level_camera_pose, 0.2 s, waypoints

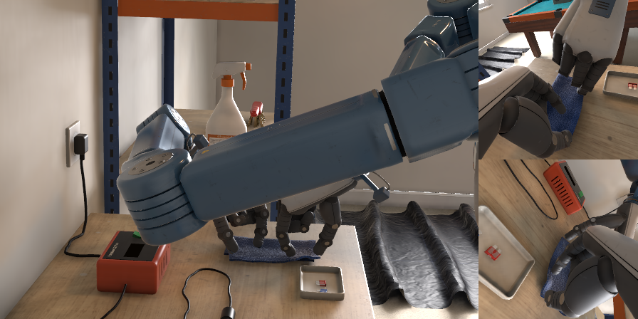R 147 555 1506, 1 94 35, -100 0 2, 18, tips 21 39 177, 28 94 178, 4 62 106, -14 57 93, -30 55 85. L 24 553 1522, 22 93 -28, -79 0 -62, 18, tips 21 -39 177, 31 -94 178, 1 -62 106, -15 -57 94, -30 -56 85. Camera 589, 1 24 97, 100 -3 0
R537639626501594535400500502018t500500500i500500500m500500500r500500500l500500500 L506638631522593472421500438018t500500500i500500500m500500500r500500500l500500500

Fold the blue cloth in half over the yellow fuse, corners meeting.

R537641627503593535400501508018 L507641631522593472421500438017i499500500
